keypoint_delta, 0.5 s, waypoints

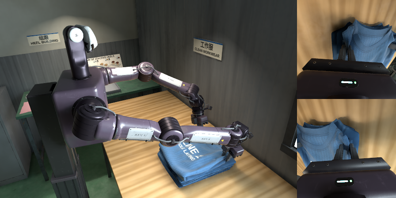R 352 762 831, -9 96 26, 37 27 -89, 21. L 271 760 1031, 13 96 -26, 35 -29 -89, 6. Base. Camera 842, -3 44 90, 100 6 0

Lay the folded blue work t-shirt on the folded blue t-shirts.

R500501500503502497499499507 L500502499506496487495505514 B500500500
